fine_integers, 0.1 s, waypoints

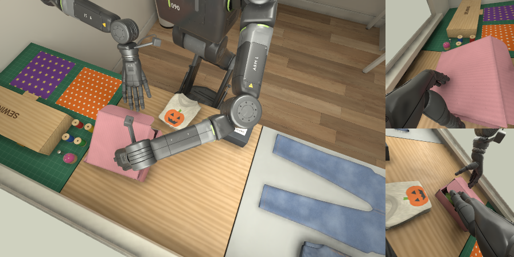R 322 -60 159, -8 -6 -99, 84 53 -10, 27, tips 55 104 74, 27 143 96, 4 149 107, -18 145 98, -40 123 85. L 546 69 125, -37 -13 -92, -72 67 20, 96, tips 15 11 123, 21 -105 125, 4 -104 125, -13 -105 122, -28 -103 103. Base. Camera 565 353 779, -30 -21 -93, -54 84 -1
32221,-5980,15868,-14905,-27083,1383,2728,5510,10402,7430,2705,14317,9646,417,14943,10698,-1753,14494,9754,-4012,12275,8464,54596,6904,12489,11391,-24904,-540,9600,1508,1105,12317,2128,-10453,12463,426,-10434,12507,-1271,-10492,12169,-2802,-10334,10283,0,0,0

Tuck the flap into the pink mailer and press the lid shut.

32365,-5460,15153,-14881,-27099,1358,2677,5642,10329,7425,2685,14351,9672,416,15290,10147,-1746,14458,9706,-3999,12283,8555,54502,6983,12316,11465,-24833,-589,9600,1556,1020,12344,2132,-10442,12497,354,-10241,12577,-1255,-10393,12179,-2763,-10216,10308,-3,36,5
